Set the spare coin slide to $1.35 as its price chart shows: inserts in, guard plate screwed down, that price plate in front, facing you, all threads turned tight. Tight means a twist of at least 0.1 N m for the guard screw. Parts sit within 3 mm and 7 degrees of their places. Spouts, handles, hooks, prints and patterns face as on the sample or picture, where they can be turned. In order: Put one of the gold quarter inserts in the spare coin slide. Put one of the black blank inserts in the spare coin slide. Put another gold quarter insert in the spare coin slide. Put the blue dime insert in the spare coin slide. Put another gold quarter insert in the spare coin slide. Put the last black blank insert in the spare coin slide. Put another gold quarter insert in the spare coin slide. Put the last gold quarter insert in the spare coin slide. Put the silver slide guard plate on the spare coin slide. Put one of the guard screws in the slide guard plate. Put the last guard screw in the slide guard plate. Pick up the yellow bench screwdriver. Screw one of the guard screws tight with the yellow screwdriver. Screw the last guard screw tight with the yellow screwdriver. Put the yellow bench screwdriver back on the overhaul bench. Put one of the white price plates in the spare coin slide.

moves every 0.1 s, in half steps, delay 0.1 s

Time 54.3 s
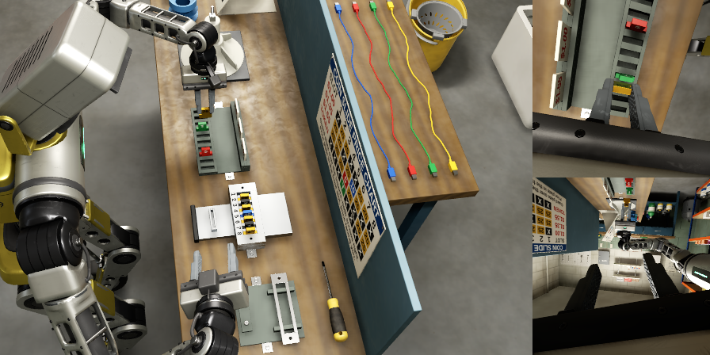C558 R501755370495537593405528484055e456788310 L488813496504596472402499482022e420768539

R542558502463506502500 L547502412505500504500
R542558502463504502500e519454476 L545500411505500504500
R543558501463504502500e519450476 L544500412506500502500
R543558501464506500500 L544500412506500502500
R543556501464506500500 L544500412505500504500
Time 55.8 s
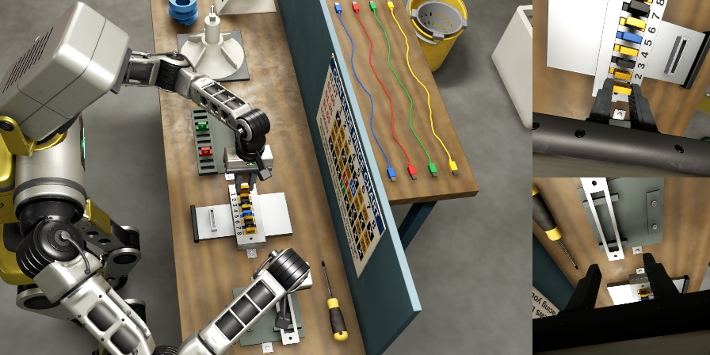C558 R535801370500598518402504480055e482770317 L515817442496599483402493481022e465778499

R527532498477504500500e523492529
R516520500486502499500
hold
hold
hold
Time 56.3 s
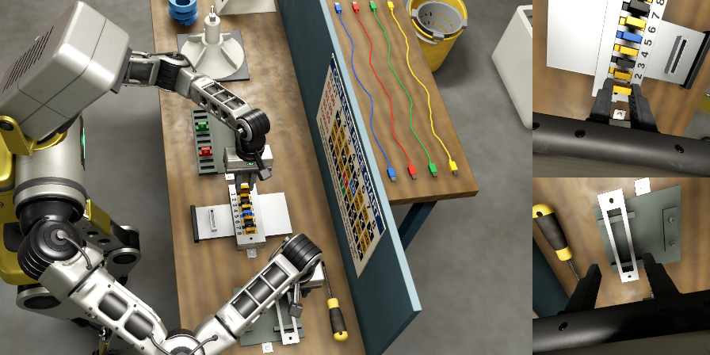C558 R541808370500600500402500482055e487768324 L515817442496599483402493481022e465778499

hold
R500530500 L500504500
R499560502 L500508500
R499578502 L504508498
R500576500 L507504498
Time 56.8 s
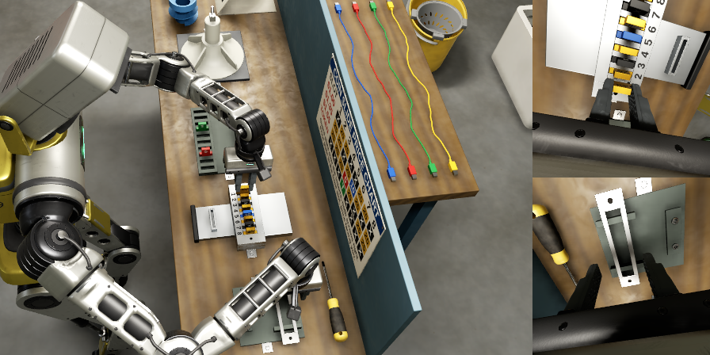C558 R541814370500600500402500482055e486770324 L514818442496599483402493481022e465778499

R498566499 L504502498497500495500
R498550499500500500500 L500504500493502489500
R499528502 L498508503483502486500
L496512505476500486500
L496518505482500491500
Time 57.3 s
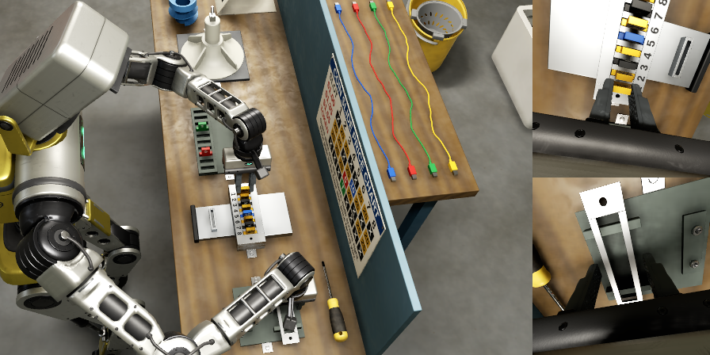C558 R541829370500600500402500482055e484775325 L515819442501597478402497482022e462780502

L498520503
L500512500
hold
hold
hold
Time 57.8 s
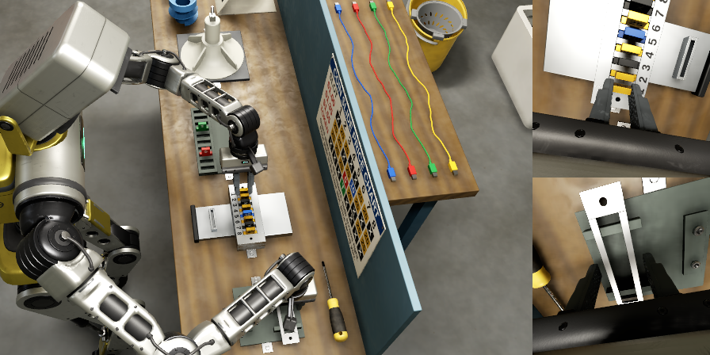C558 R541830370500600500402500482055e484775325 L514822442505595470402500482022e458783505

R500500500500500500460 L500500500500500500513
R500500500500500500460
R500500500500500500460
R500500500500500500490
R500484500500500500490 L499486504
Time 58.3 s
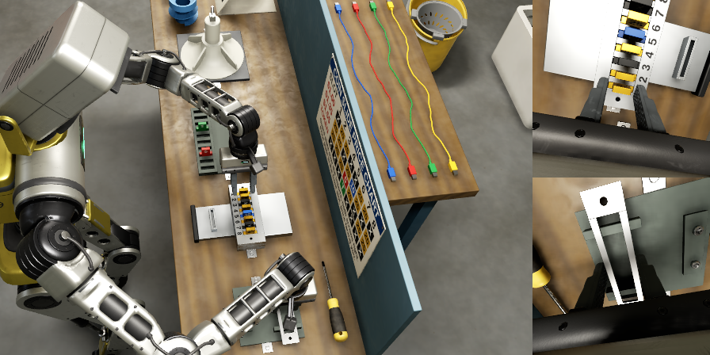C558 R541830370500600500402500482039e484775325 L515822442505595470402500482035e458783506

R500458503500500500490 L496458512e501492508
R495436519500500503500 L486442530
R484432543 L473446557
R472448567499500504500 L463454576497500500500
R464474584499500507500 L458458582
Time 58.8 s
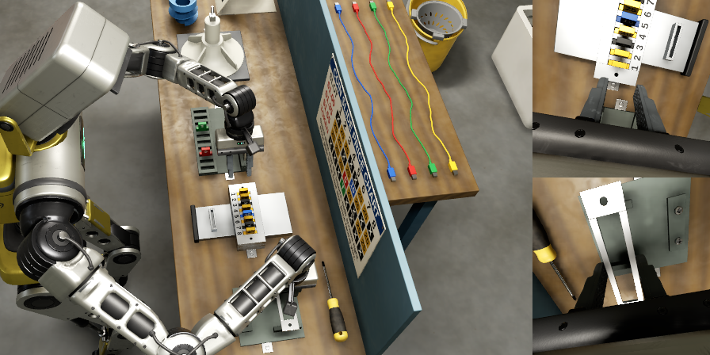C558 R539817376499600500402499482039e487772326 L511811451506595470402500482035e456780511

R462492590501500508500e526496548 L458460582
R463496593501500508500e524494550 L458460582499500502500
R463496593502500507500e526488551 L458460582
R461498591502500507500e522492556 L458462582497500500500
R462498590499500507500e520490559 L460462580
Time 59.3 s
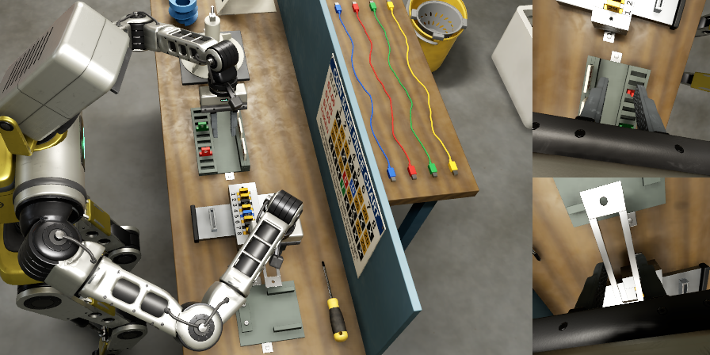C558 R529815400492600501402492482039e493771339 L499800473506595468402500482035e442774528

R462498590499500507500e520488565 L461462579
R466500588501500506500e515494565 L467466568
R468504582502500504500 L476476550
R474510569502500504500 L485486529
R480512551 L493494512500500500500
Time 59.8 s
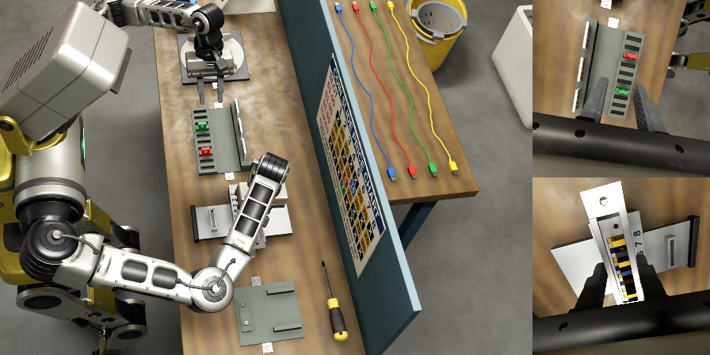C558 R519815423486599501403487482039e498769356 L491792490506594467402500482035e428766538

R488510531
L500500500
hold
hold
hold
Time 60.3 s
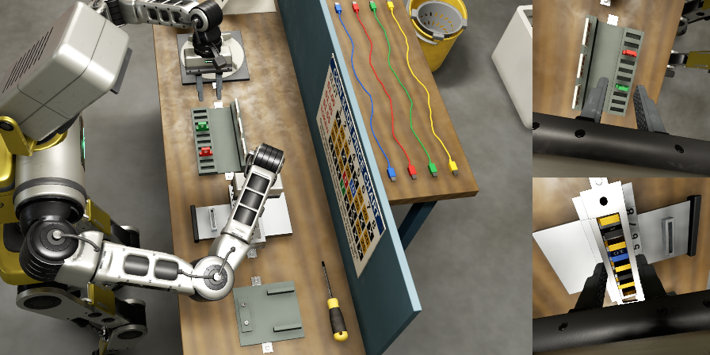C558 R517817428486599501403486482039e497770362 L490791491506594467402500482035e426765538

R501506498
R501512498
R497510500
R495506503
R495506503499500492500
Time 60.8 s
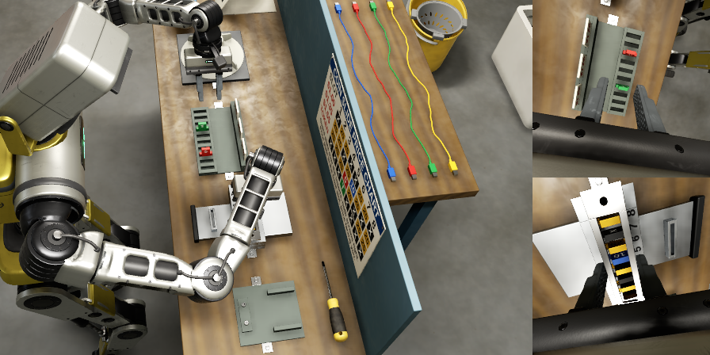C558 R517819428486599501403486482039e497771362 L490791491506594467402500482035e426765538

R499508502500500484500
R500510500499500482500
R501514498499500482500
R501520498499500489500
R501522498
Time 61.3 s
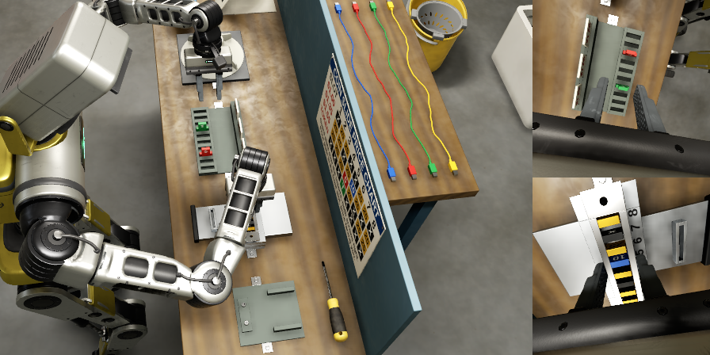C558 R517822429499600500402499482039e497772360 L490791491506594467402500482035e426765538

R500514500
R500504500
hold
hold
R500504500500500500512
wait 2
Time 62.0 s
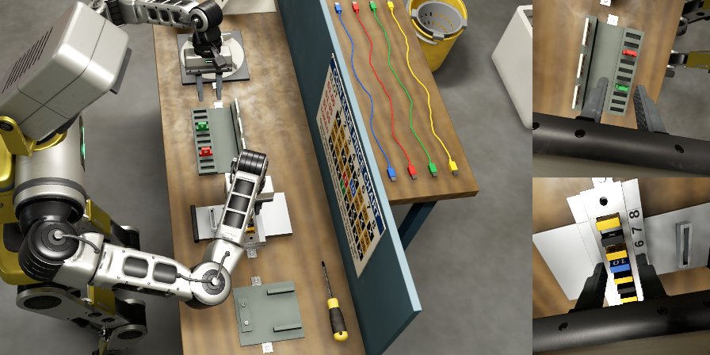C558 R517824429500600500402500482048e496773360 L490791491506594467402500482035e426765538

hold
R498486499
R498454496
R501440473
R502460433 L500500500
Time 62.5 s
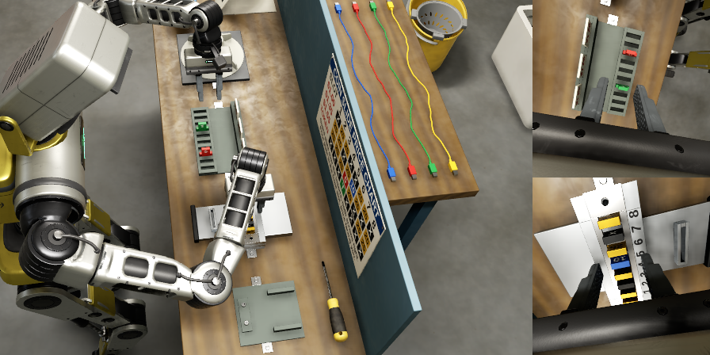C558 R517820428500600500402500482051e497771359 L490792491506594467402500482035e426765538

R504484404500500500476
R505498394
R503506393
R503514393
R503520393
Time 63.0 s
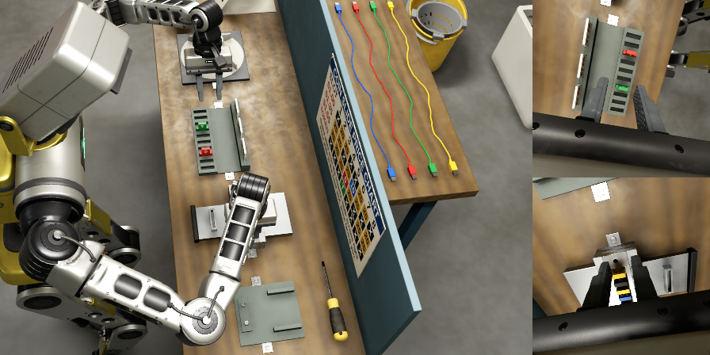C558 R518815405500600500402500482027e494769337 L490792491506594467402500482035e426765538

R505522394
R503522396
R502522394
R502526397
R503532403
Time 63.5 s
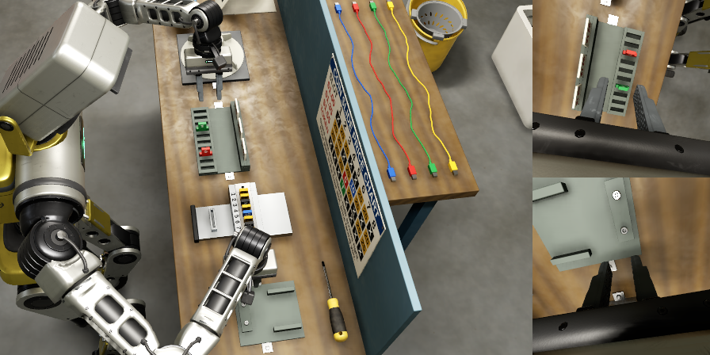C558 R519821377500600500402500482027e481766315 L490792491506594467402500482035e426765538

R503538426
R502544458
R501536486
R500518497
hold
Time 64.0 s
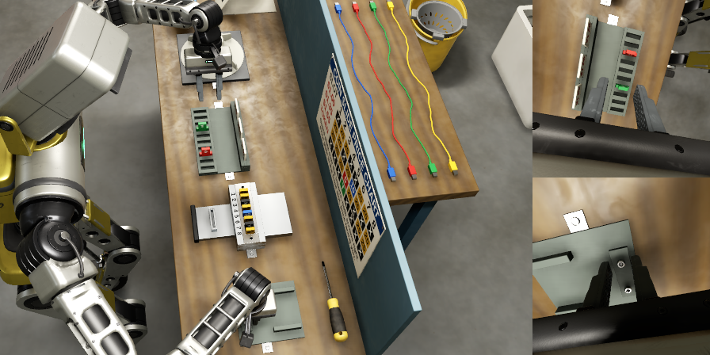C558 R519830361500600500402500482027e473765306 L490792491506594467402500482035e426765538

hold
R500500500500500500474
hold
hold
hold
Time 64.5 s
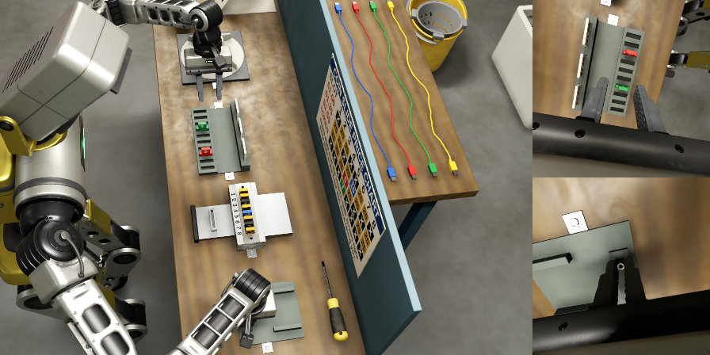C558 R519831360500600500402500482010e473765306 L490792491506594467402500482035e426765538

R502494501
R499468504
R500442513
R499438543
R497450574
R496468596
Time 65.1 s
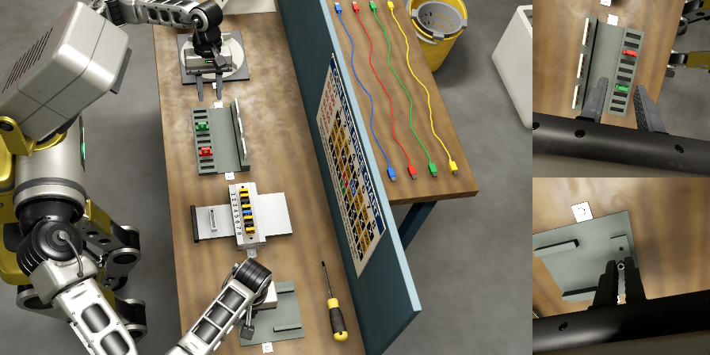C558 R519821364500600500402500482010e475763307 L490791491506594467402500482035e426765538

R498480603
R498484606
R498486606
R497486604
R494488605
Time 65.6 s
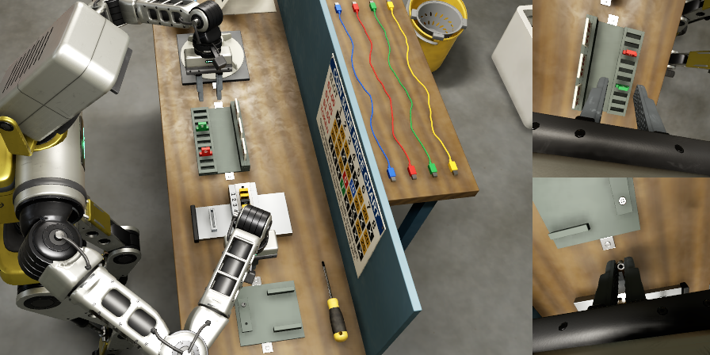C558 R518815391500600500402500482010e489767326 L490792491506594467402500482035e426765538

R493490606
R493492606
R491496605
R489498604
R488498605
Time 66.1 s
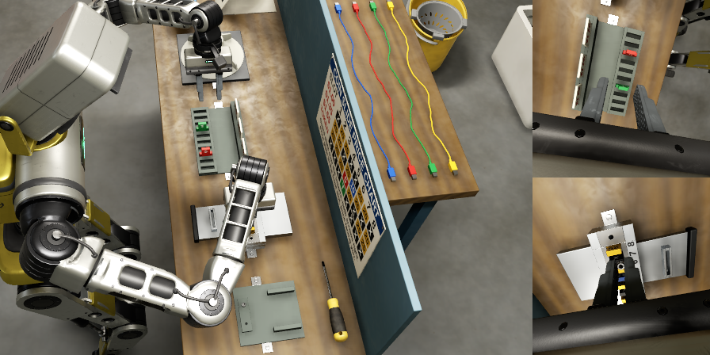C558 R516813420500600500402500482010e497768351 L490792491506594467402500482035e426765538

R489500604
R490510594
R492522578
R495534545
R499538514e487522513
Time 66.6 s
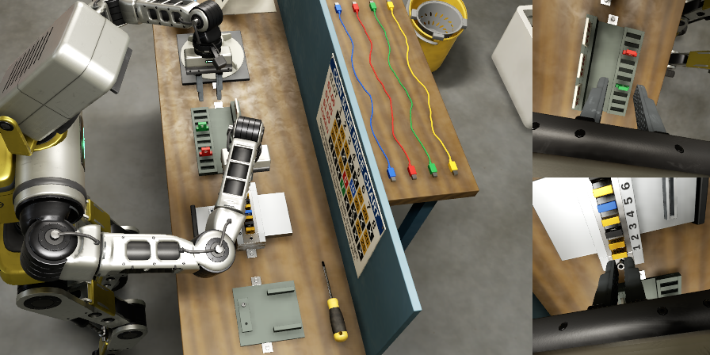C558 R514815445500600499402500482010e497767375 L490792491506594467402500482035e426765538

R500526500
R500510500
hold
hold
R500502500
R500506500
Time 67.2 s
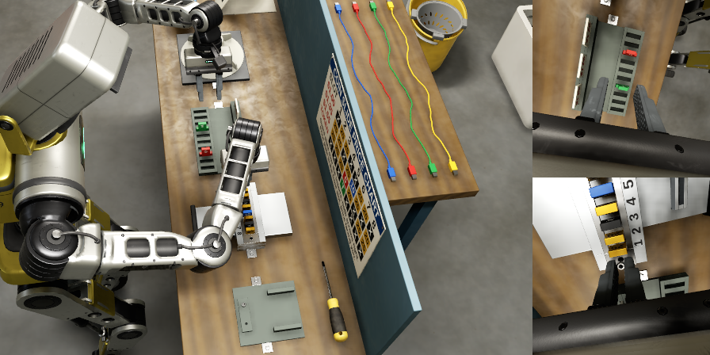C558 R514820447500600500402500482010e495770377 L490792491506594467402500482035e426765538

R500508500
R500508500
R500508500
R500508500
hold
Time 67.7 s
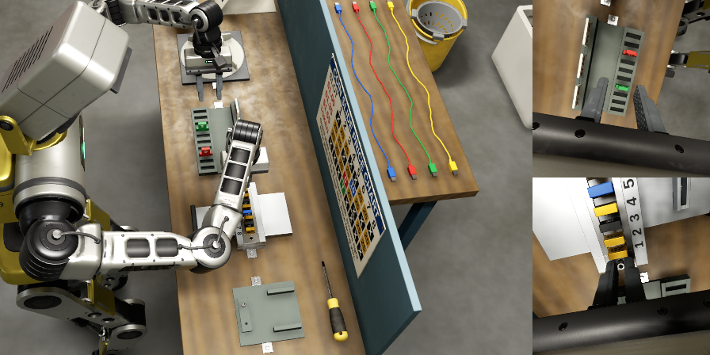C558 R514822447500600500402500482010e495771377 L490792491506594467402500482035e426765538

hold
R500504500500500500510
R500504500500500500508
hold
hold
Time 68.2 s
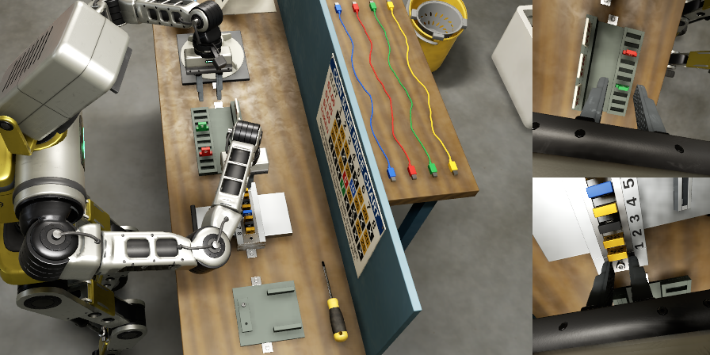C558 R514823447500600500402500482019e495771377 L490792491506594467402500482035e426765538

R500484497
R502456491
R506448467
R509470431
R510490403
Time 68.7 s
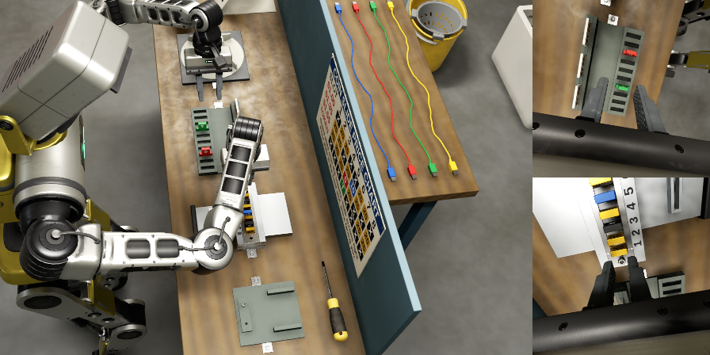C558 R514816444500600500402500482018e497768374 L490792491506594467402500482035e426765538

R511498396
R511500396
R511502396
R509506398499500502508
R506510398e474504411
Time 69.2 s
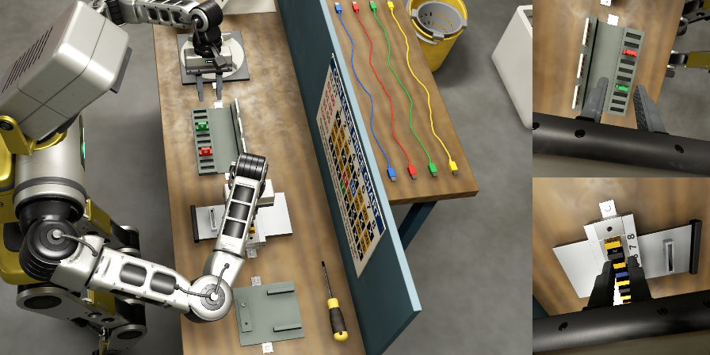C558 R517814417500600500402501482018e497769348 L490792491506594467402500482035e426765538

R504516398
R501520399
R500524400
R500526400
R499530405
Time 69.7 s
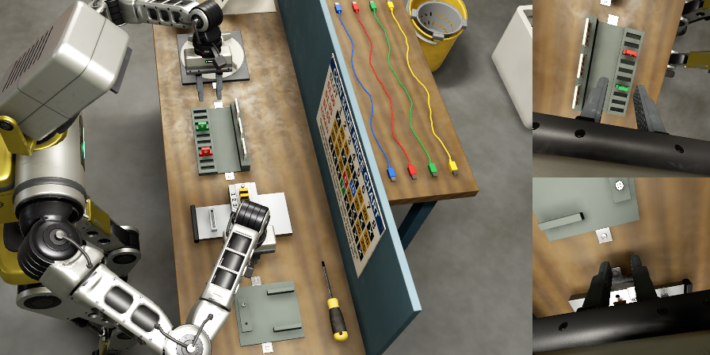C558 R518819390500600500402500482026e488769325 L490792491506594467402500482035e426765538

R498536412
R499542433
R498544463
R500534487
R500518497
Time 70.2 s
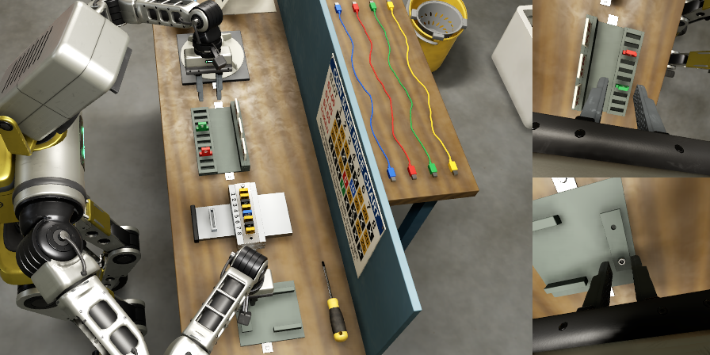C558 R517829371500600500402500482026e477767311 L490792491506594467402500482035e426765538

hold
hold
hold
R502498501500500500474
hold
hold
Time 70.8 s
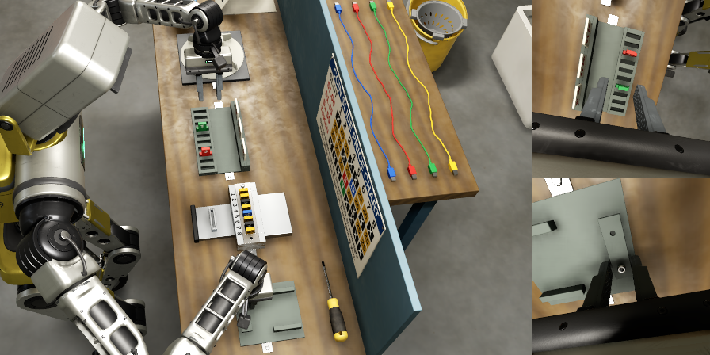C558 R517831370500600500402500482019e477768311 L490792491506594467402500482035e426765538

hold
R499486502
R500460503
R501444518
R503446545
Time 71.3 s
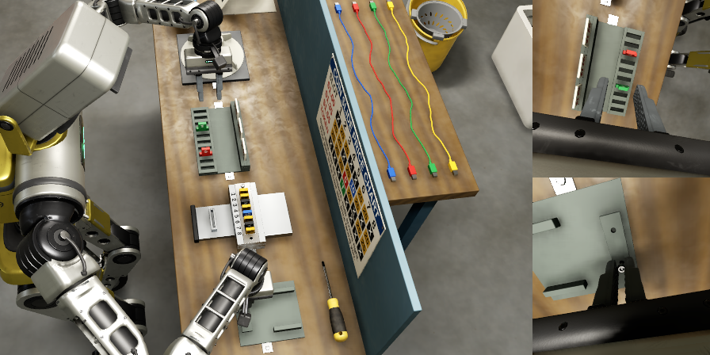C558 R517827371500600500402500482010e477767311 L490792491506594467402500482035e426765538

R507460572
R509476586
R507488592
R508492593
R509494591
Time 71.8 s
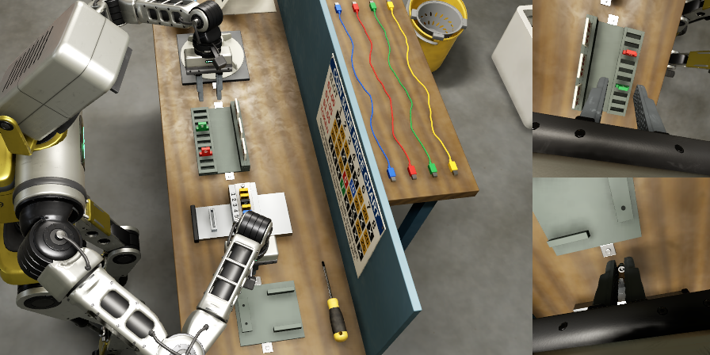C558 R519818389499600500402499482010e488768324 L490792491506594467402500482035e426765538

R506502586
R504510572
R503518548
R503518525
R501510508
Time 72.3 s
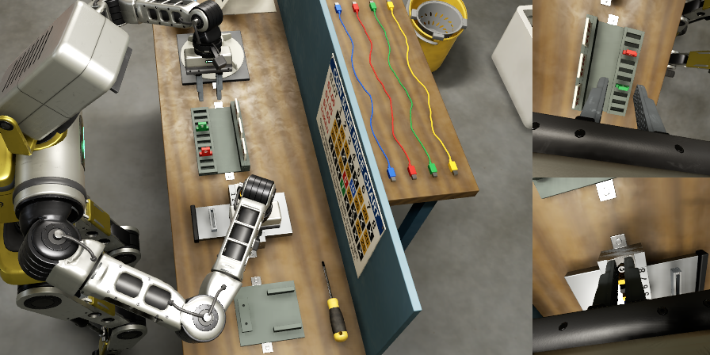C558 R520819409500600499402499482010e495770342 L490792491506594467402500482035e426765538

hold
hold
hold
R497502500
R497504500
R497506500
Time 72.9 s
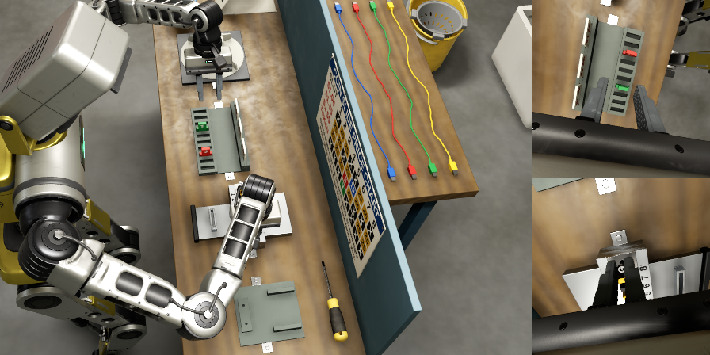C558 R520820410500600500402500482010e494771343 L490792491506594467402500482035e426765538

R500508500
R500510500
R500508500
R500504500
hold
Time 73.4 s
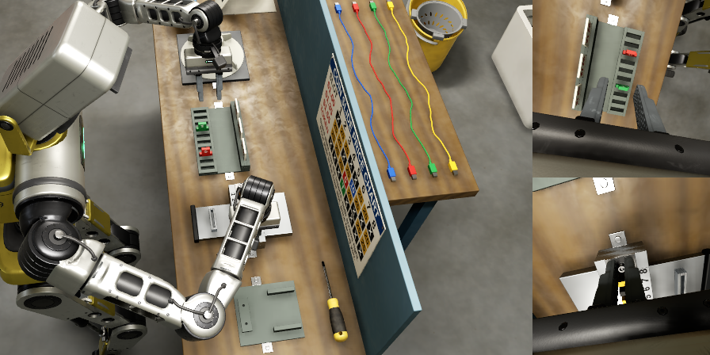C558 R520822410500600500402500482010e494772343 L490792491506594467402500482035e426765538

hold
R500504500500500500530
hold
R500502500
hold
R504484498
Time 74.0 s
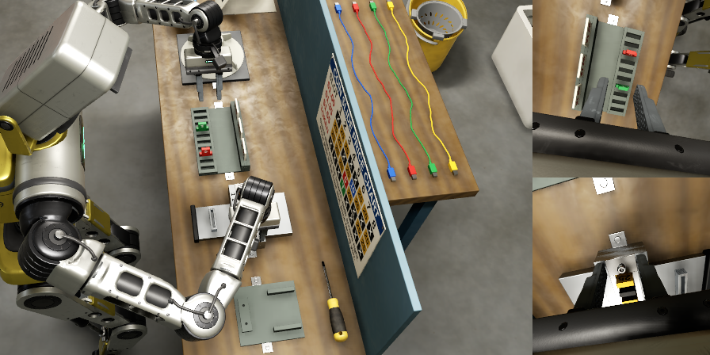C558 R520823410500600500402500482040e494772343 L490792491506594467402500482035e426765538

R513458493500500497500
R535454479501500493500
R563480458501500486500
R585504444502500481500
R593512441500498480500
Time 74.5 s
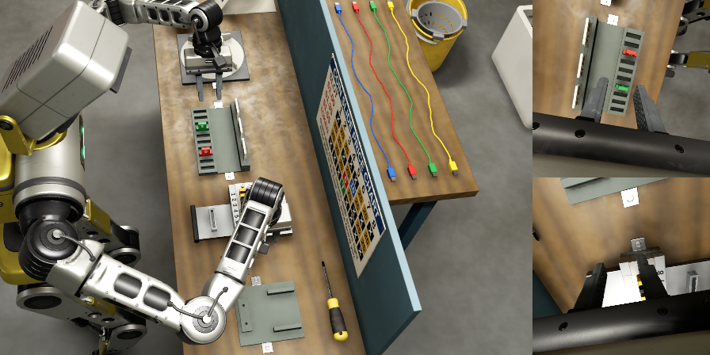C558 R530816404507600500402507482040e495768340 L490792491506594467402500482035e426765538

R593512441499498479500
R591512442500500477500
R591512442502500478500
R589512443502500478500
R577510451502500481500
